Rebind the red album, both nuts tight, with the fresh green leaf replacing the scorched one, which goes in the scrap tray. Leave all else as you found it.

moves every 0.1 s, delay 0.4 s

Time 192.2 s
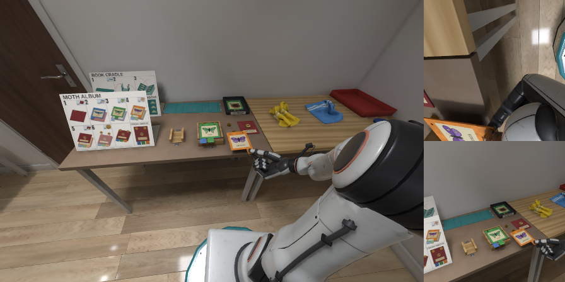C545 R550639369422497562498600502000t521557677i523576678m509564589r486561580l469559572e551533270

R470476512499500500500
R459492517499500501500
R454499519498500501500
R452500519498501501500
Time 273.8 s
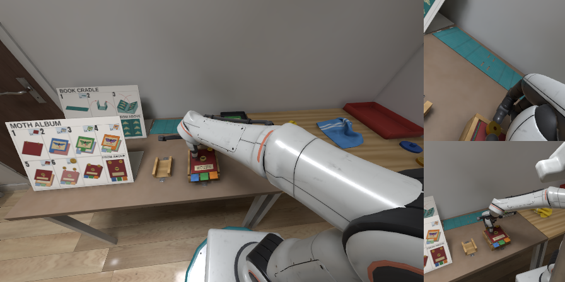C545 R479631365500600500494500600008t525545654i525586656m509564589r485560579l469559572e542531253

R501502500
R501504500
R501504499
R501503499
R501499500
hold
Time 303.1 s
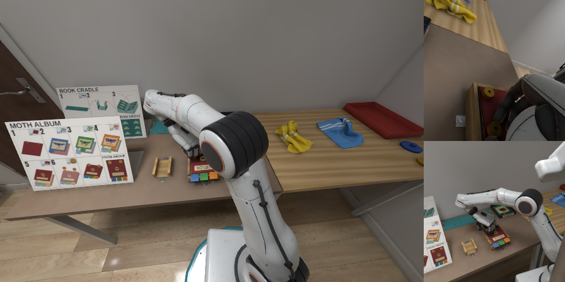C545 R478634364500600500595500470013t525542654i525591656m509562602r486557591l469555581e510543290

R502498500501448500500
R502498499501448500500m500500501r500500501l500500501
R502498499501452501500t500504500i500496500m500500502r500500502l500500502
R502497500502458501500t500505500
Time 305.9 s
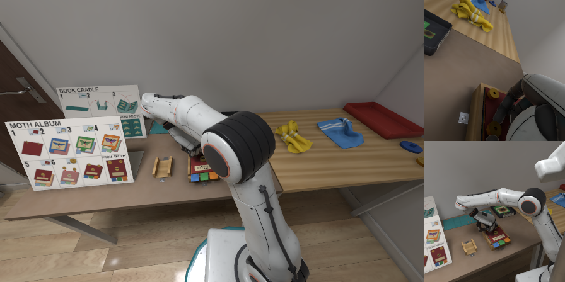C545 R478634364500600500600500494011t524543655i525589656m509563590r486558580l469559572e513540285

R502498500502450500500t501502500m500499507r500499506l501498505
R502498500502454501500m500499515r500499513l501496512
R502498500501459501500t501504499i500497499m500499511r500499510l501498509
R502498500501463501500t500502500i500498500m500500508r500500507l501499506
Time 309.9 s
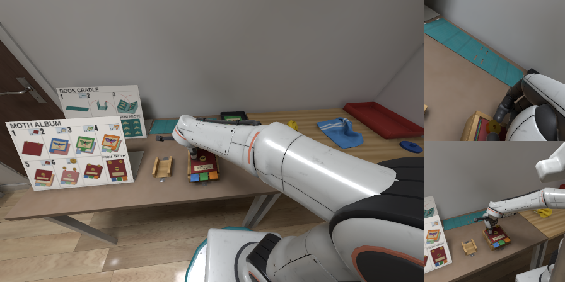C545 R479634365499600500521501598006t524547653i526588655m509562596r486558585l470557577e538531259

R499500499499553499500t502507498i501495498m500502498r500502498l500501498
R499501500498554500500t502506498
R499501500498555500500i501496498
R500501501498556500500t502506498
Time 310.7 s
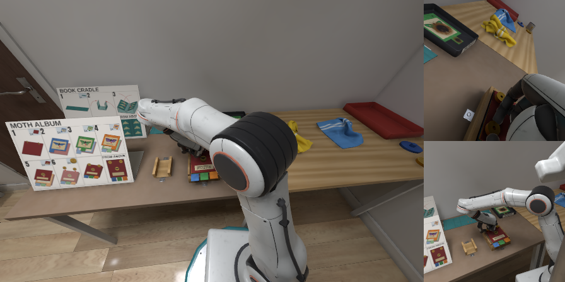C545 R478633364500600501599500483008t524546654i525587656m509564589r486561579l469559572e510543291

Rt501498500i500502500
Rt501498500i500503500
Ri500502500
R501499499500488500500t500499500
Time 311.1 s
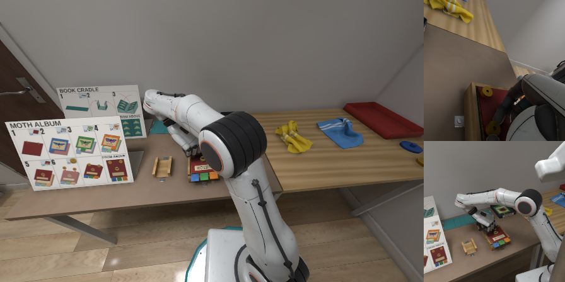C545 R477634364500600500589500454010t523544655i525588656m509564589r486561579l469559572e509546296

R502499499500466500500
R502499498500450500500
R502499498501445500500
R502498499501446500500
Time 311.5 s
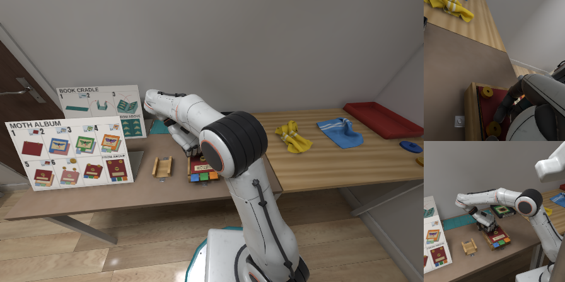C545 R478634364500600500590500457014t524542655i525591656m509564589r486561579l469559572e509545294

R502498499501447500500r501500500l499500500
R502498500501448500500
R502498500501449500500
R502499500502451500500t501505500i500497501m500498516r499496514l502496513
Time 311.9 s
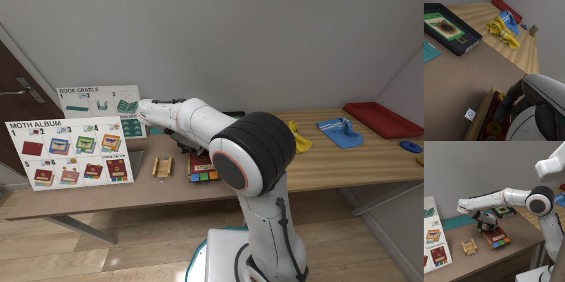C545 R478634364500600499596500528014t524542655i525591656m509564589r486561579l469559572e519536278

R502498499502457501500t501502500i500499500
R501498499501462502500t501505498i500496498m500499510r499498509l502498508
R502499500501468502500t501508497i501492496m500501497r500501497l501501497
R502498501501481501500t501510496i502490496m500500495r500500496l501501496
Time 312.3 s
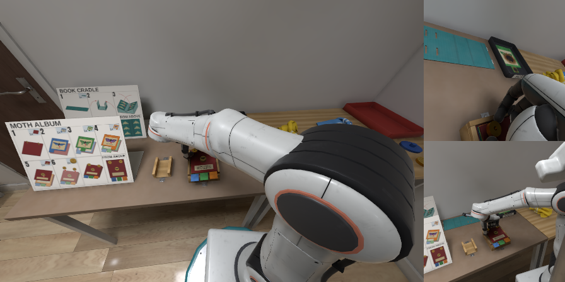C545 R479634365501600498548501588014t524542655i525591656m509564590r487561580l468559572e534531262

R502497501501498501500m500500495r500500496l501501496
R501498500501516501500t501509497i502491497m500500496r500501496l501501497
R500499499501530501500t501508497i501492497m500500496r500501496l501501497
R499499499500537500500t501509496i501491496m500500496r500501496l500501497
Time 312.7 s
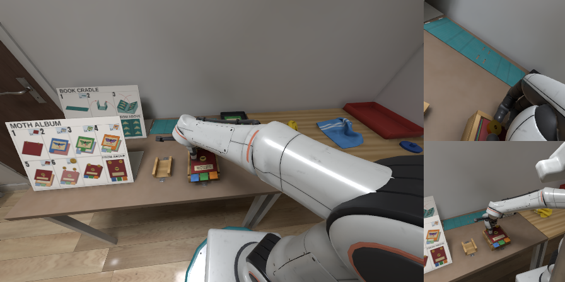C545 R479634365501600499497501600007t525547653i525588655m509562601r486557590l470556581e541531255

R499499499500543500500t501509496m500500496r500501496l500501497
R500499499500547500500t501510496i501490496m500500496r500501496l500501497
R500499499499551499500m500501496l500501497
R499500499498552499500r499502498
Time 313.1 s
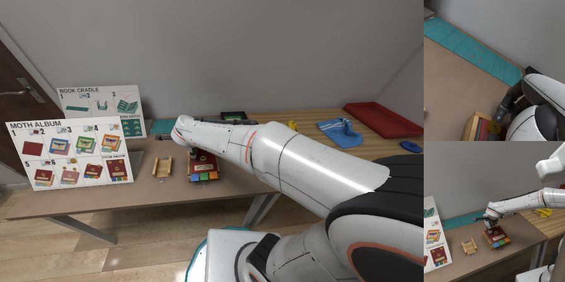C545 R479634365500600500526500597007t524547654i525588656m509562595r486558585l470557577e537531260

R499501499499553500500
R500501499499555500500
R500502500498554500500
R500502500498554500500t502509497i501492497m500501500r500501499
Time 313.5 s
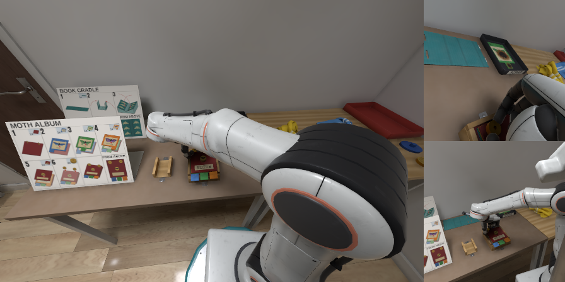C545 R479634364499600501583500556007t524547654i525587656m509563590r486559581l469559573e522534275

R500501500498537500500t501504499i501497499
R500501499t501500500i500501500m500499500r500499500
R501500499499485501500t501499500i500501500m500499500r500499500
R502499499499460501500t500499500i499502500
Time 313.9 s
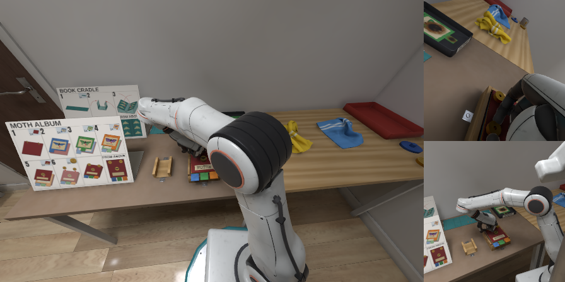C545 R478634364500600502597500477007t523546654i525587656m509563589r486560580l469559573e510544292

R503499499500448500500t500498499i500502500
R503499499500446500500i500502500
R502499499501447500500i500502500
R502498499501447500500
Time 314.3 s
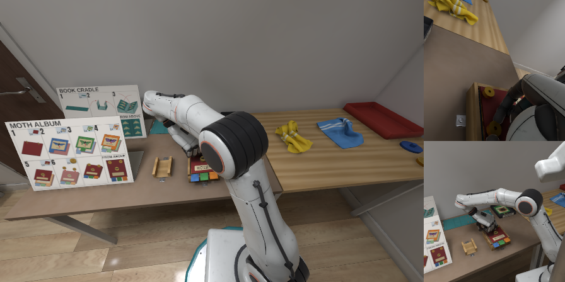C545 R478634364500600500596500474010t524544654i525588656m509563589r486560580l469559572e510542290

R502498499501449500500
R502498500501449501500m500500501r500500501l500500501
R502498500501454501500t501504501i500497501m500499516r500497514l501496512
R502498500502460501500
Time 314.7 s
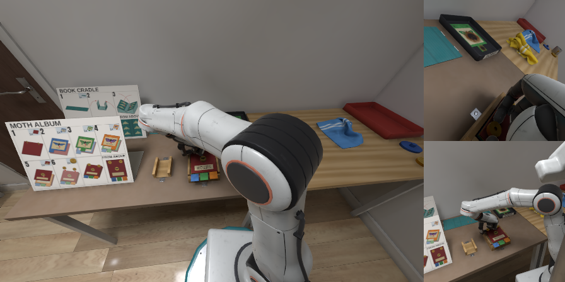C545 R479634364500600499586500552013t524542653i525590655m509563589r486560580l469559572e524533273

R502499500501462501500t501501500i500501500l501498509
R502499500501471501500t500502499i500498498m500501501r500501501l500500501
R502498501501487502500t501506497i501493496m500500496r500500496l501501497
R502498501501505502500t501509497i502490496
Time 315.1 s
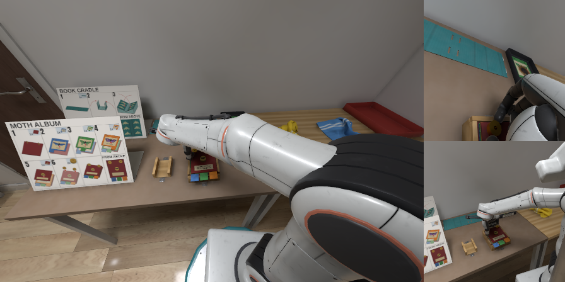C545 R479634365501600499529501596010t524544654i525590656m509561599r486557588l470556579e538531259

R501499500501522501500m500500495r500500496l501501496
R500499499501532500500t501510497i502491497m500500495r500500496l501501496
R500498499500538500500i501491497r500500496
R499499499500545500500m500500496r500501496l500501497
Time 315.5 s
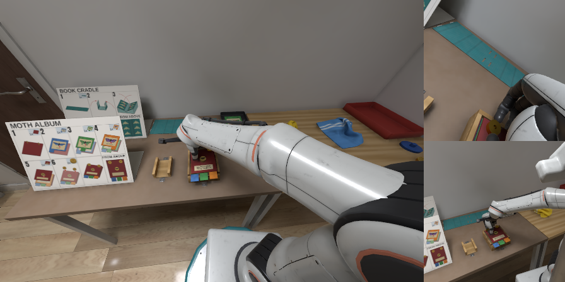C545 R479634365501600499496501600007t525546653i525588655m509562602r486557591l470556582e541531255

R499499499499549500500t502510496i501490496m500500496r500501496l500501497
R499500499499551500500
R499500499499554499500m500500496r499501496l500501497
R499500500498554499500
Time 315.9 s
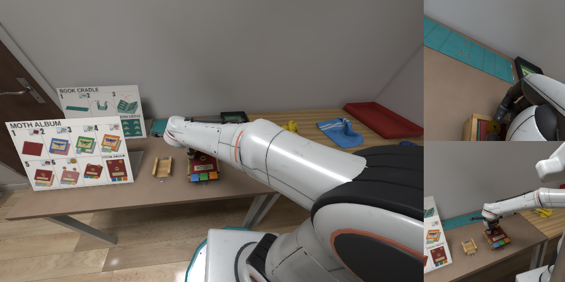C545 R479634364499600500545500589006t524547654i525588656m509562596r486557586l470557578e533531264

R499501501498555500500i502492497m500501497r499502498l500501498
R499501501498556500500
R500501501498551500500t504510496i501494497m500502499r500502499
R501501501499529500500t505509496r500502499l500500499
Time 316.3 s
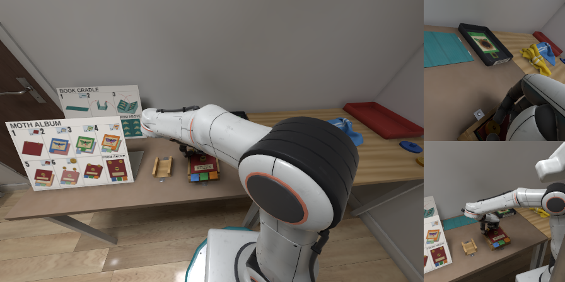C545 R479634364500600501595500532006t523547654i525587656m509562591r486558581l470558574e517537280

R502501501499510500500t506509497i500495498
R502500501499502501500
hold
hold
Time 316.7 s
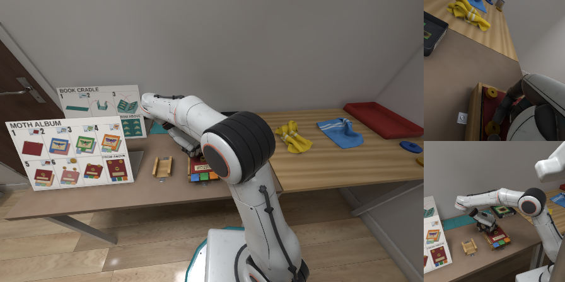C545 R478634363501600501591500459007t521547654i526586655m509564589r486560580l469559573e509545295

Rt505506498i501496499
R502499501t501502500i500499500
R502497501t500499500i500501500
R502493501t500499500
